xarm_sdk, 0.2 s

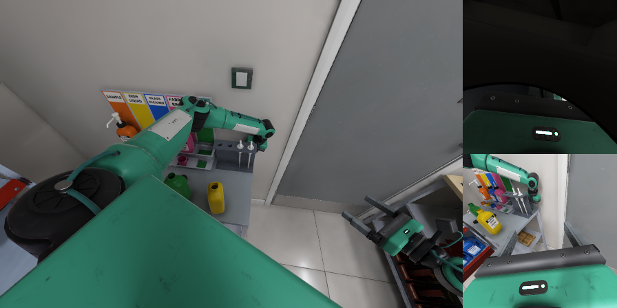R 498 -182 251, 47 83 -30, 87 -49 -1, 100. L 677 283 32, -12 28 -95, 44 -85 -30, 5. Base. Camera 120 41 739, 54 35 -76, 55 -84 0
right.set_servo_cartesian([498.3, -182.5, 250.6, -178.5, -72.6, 59.1])
right.set_gripper_position(772)
left.set_servo_cartesian([676.7, 283.4, 32.0, -162.3, -1.1, 27.0])
left.set_gripper_position(37)
base.move(0.0, 0.0, 0.0)

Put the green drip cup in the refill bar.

right.set_servo_cartesian([498.2, -182.2, 250.8, -178.6, -72.5, 59.2])
left.set_servo_cartesian([676.5, 283.5, 32.1, -162.3, -1.2, 27.0])
left.set_gripper_position(0)
